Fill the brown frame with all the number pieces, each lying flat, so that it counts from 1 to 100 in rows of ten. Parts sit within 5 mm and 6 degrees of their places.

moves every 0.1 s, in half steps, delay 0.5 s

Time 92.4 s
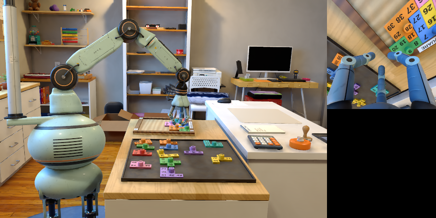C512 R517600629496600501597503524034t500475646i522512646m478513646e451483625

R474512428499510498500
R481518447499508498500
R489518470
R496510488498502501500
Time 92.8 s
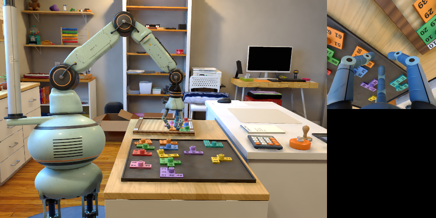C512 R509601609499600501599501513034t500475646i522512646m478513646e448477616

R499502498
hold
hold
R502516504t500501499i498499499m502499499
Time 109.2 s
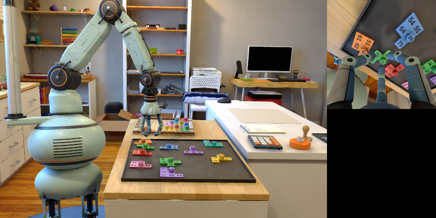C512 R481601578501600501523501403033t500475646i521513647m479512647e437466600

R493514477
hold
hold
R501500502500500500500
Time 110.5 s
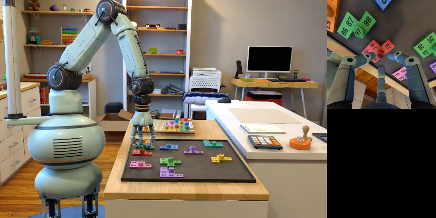C512 R474608557500600500524500403030t500476646i520512647m481511646e440470585

R500498500t500501500i499499500m505497500
R500488500t500501499i497498498m502499499
R500476500t500505498i493496496m505497497
R500464500t500507497i491495496m507496496
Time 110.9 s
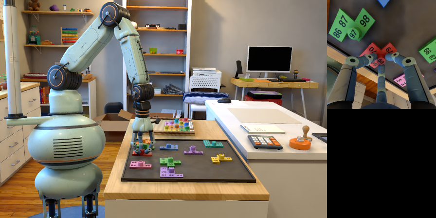C512 R474612557500600500524500403020t500481647i516509647m485509647e443473584

R499458503t500506498i493496497m505497497
R501464506500494500500
R503476514500486500500
R505484524500478500500
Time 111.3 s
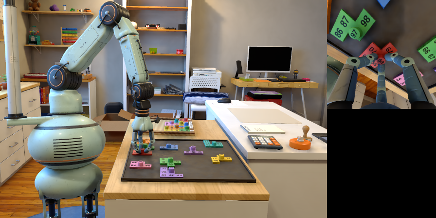C512 R474610557500600500524500403017t500482647i514508647m487507647e441471585

R506488530501472502500
R504494536501466502500
R506500539500462500500
R507500541502462499500
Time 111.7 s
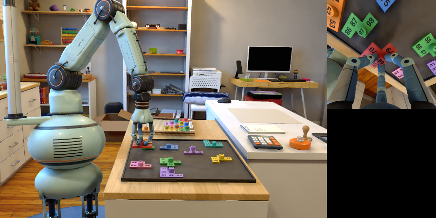C512 R474602559500600500528500404016t500482647i514509647m487507646e436467588

R506500539502462499500
R506500539500462500500
R506500539500462500500
R506500539502462499500i495495497
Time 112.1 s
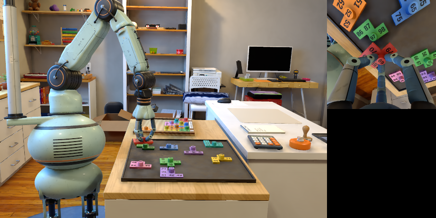C512 R476601566500600499551500414016t500482647i514509647m487507646e436466593

R504500540502462499500
R504500540500462500500
R506498539500462500500
R506500539501462502500
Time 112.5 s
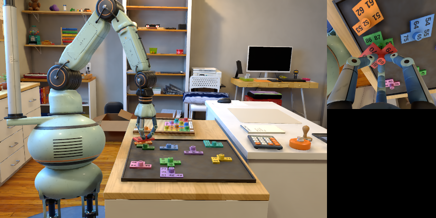C512 R477601575500600499574500432016t500482647i514509647m487507646e436465599

R506500539503462501500
R506500539502462499500
R506500539500462500500t500506497i494495497m505497497
R505500542500462500500i493495497m506497497
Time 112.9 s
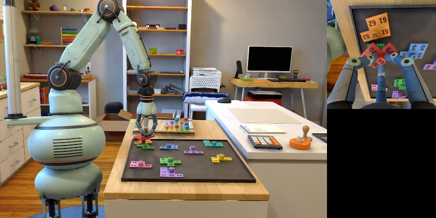C512 R478601584500600499590499456016t500482647i514508647m487507646e436465605

R506500539502464499500
R506500539502462499500
R506500539500462500500i492495496m505496497
R506498539500462500500
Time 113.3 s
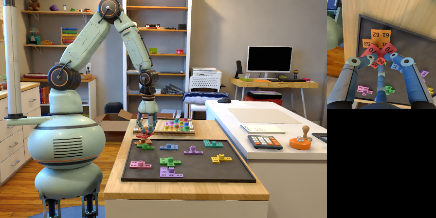C512 R480601593500600500599500484016t500482647i514508647m487507646e435465610

R506498539502462499500t500506497m506496497
R506500539502462499500t500507497
R506500539500462500500
R506500539500462500500m506496497
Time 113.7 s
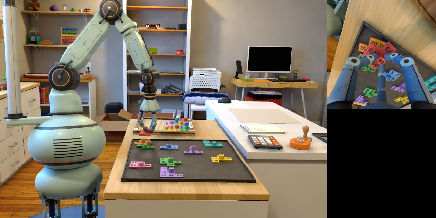C512 R481601602500600500599500513016t500482646i514508647m487508646e435466615

R506500539500464500500i492495496m506495497
R507500541500462500500
R507500541501462502500m507495497
R506500539503462501500
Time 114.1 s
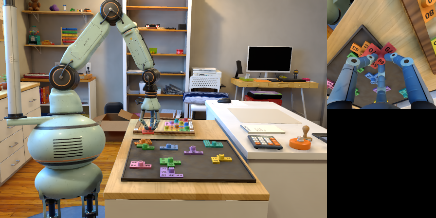C512 R482601610500600500591500541016t500482646i514508647m487507646e434466620

R506500539502462499500
R506500539500464500500
R504500540500462500500
R506500539502462499500
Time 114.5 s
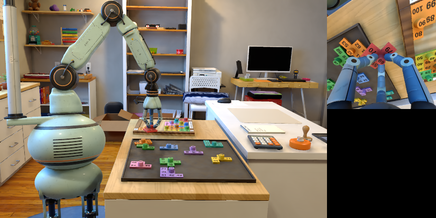C512 R484601619500600500576500565016t500482646i514508647m487507646e434467625

R506500539502462499500
R506500539500462500500
R506500539500462500500
R506500539500462500500
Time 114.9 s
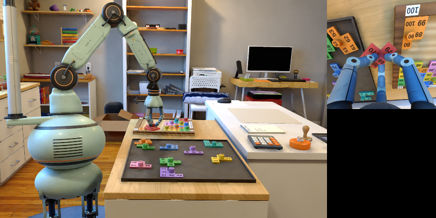C512 R485601628500600500554500584016t500482646i514508647m487507646e433468629

R506500539500462500500
R506500539502464499500
R506502539502464499500
R505504538500464500500
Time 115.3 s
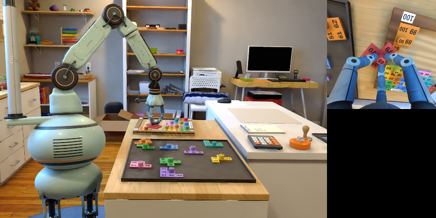C512 R486601637500600500527500596016t500482646i514508647m487507646e433470633

R504508536500468500500
R504512527500476500500
R502514517500482500500
R502508508
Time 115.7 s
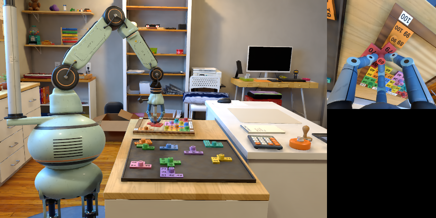C512 R488601646500600500499500600016t500482646i514508647m487507646e433471637

hold
R500500500
hold
hold
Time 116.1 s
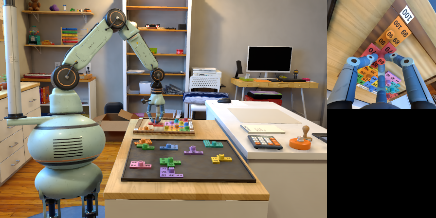C512 R489603652500600500479500598016t500482646i514508647m487507646e434474640

R503500505501506502500
R504500512501510502500
R502508508
R501516502
R500518500
R501518502
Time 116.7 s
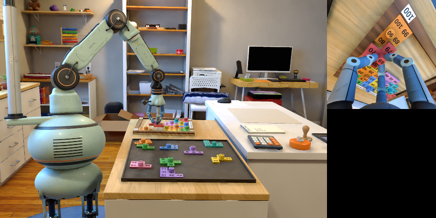C512 R489604652500600500479500598016t500482646i514508647m487507646e434475640

R501516502
R500514500
R500512496502502499500
R500512496
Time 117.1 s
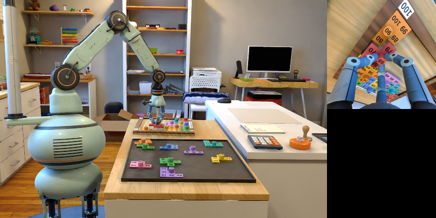C512 R489606653500600500483500599016t500482646i514508647m487507646e436476641

hold
hold
hold
Rt500504499i496497498m503497498
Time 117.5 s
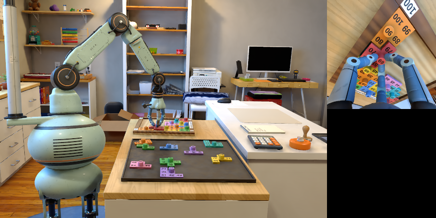C512 R489609654500600500483499599016t500482646i514508647m487507646e437478642

Rt500500499i499500500m501500500
Rt500498500i502501500m498501500
Rt500496500i504502500m496502500
Rt500496500
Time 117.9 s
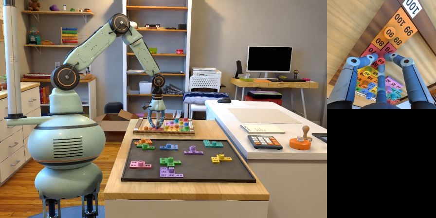C512 R489610653500600501484499599016t500482646i514508647m487507646e438479642

Rt500498500i504502500m496503500
hold
Ri501501500
R500490500
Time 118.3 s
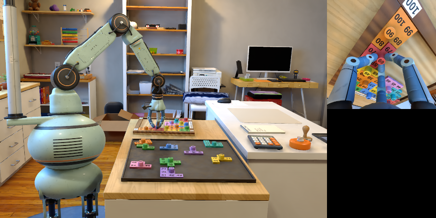C512 R489610653500600501484499599019t500480647i515509647m486508647e438479642

R500470500
R499460489498502501500t500497500i502502499m497502500
R502464472498506501500
R507474450500510500500t500498500i502501500
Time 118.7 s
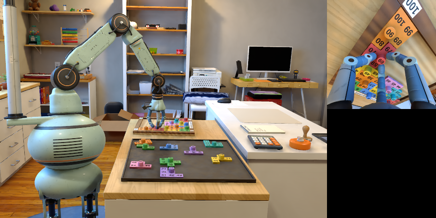C512 R489610653500600501484499599027t500478647i519511647m482511647e438479642

R509482427500514500500
R509488411500516500500
R510496402500518500500
R512500398498520501500
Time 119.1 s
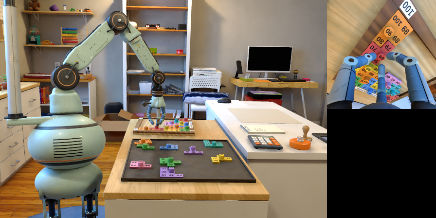C512 R489604651500600501485499599030t500476647i520512647m480512647e435474639

R510502395498520501500
R510500395498520501500
R510500395497520499500
R513500395499520498500
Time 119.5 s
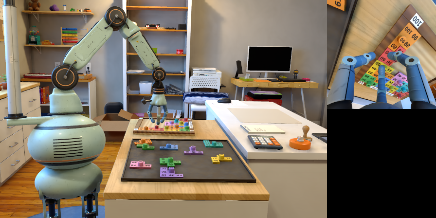C512 R491600635500600501496499600033t500475647i522512647m479513647e436471630

R513500395500520500500
R510500395498520501500
R511500396497520499500
R511500396497520499500
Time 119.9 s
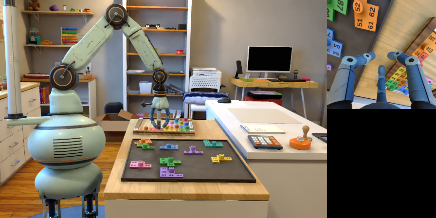C512 R493600612500600501511499599034t500475647i522512647m479513647e440470618

R511500396498520501500
R511502396498520501500
R511500396500520500500
R511500396499520498500
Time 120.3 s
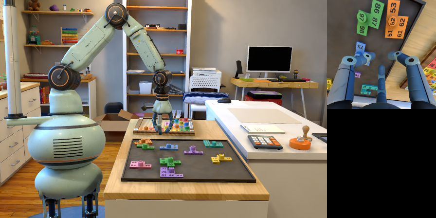C512 R496600588500600501526499596034t500475647i522512647m479513647e444471604

R510500395497520499500
R513500395498520501500
R513500395498520501500
R511502396497520499500
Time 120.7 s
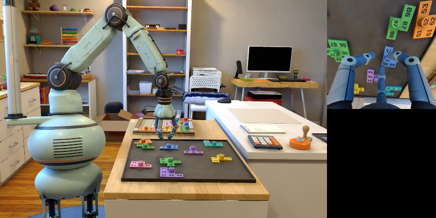C512 R498601565500600501541499591034t500475647i522512647m479513647e446475590

R511502396499520498500
R511504401500520500500
R511510405498518501500
R509516420497514499500
